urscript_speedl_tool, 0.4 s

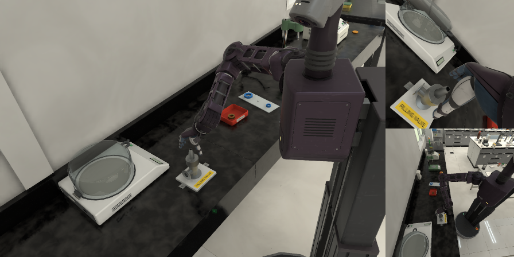R -94 815 938, -1 100 0, -82 0 58, 81, tips 13 -9 104, 18 87 105, 3 88 105, -10 87 102, -23 85 88. Base. Camera 970, -6 60 79, 99 10 0

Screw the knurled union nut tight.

speedl(in_tool([-0.016, -0.054, -0.108, 0.03, 0.46, -0.14]), a=5)
rq_move(0)
set_thumb([0.000, 0.000, 0.000])
set_index([0.000, 0.000, 0.000])
set_middle([0.000, 0.000, 0.000])
set_ring([0.000, 0.000, 0.000])
set_little([0.000, 0.000, 0.000])
set_base([0.000, 0.000, 0.000])
